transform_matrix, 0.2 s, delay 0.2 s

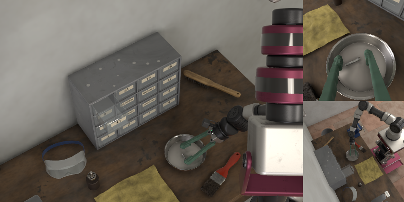R 505 -83 47, 29 67 -68, 92 -40 0, 54. Camera -264 580 1702, 51 -33 -80, -56 -83 -1
matrix: 0.275 0.916 0.292 0.505 0.625 -0.401 0.670 -0.083 0.731 -0.002 -0.682 0.047; gripper: 0.054

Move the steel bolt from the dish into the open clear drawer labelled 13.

matrix: 0.129 0.980 0.151 0.501 0.644 -0.199 0.739 -0.079 0.754 0.002 -0.657 0.046
